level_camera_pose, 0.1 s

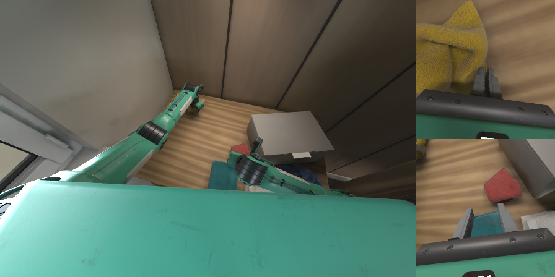R 135 575 268, 1 79 61, 96 15 -22, 45. L -71 713 681, 11 96 25, 71 10 -70, 5. Base. Head 3 58. Camera 1530, 0 85 53, 100 0 0
R534644317501579561596515478045 L482678420511596525571510430005 B500500500 E500500

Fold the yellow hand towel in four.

L482679421511596525571510430002 E499500
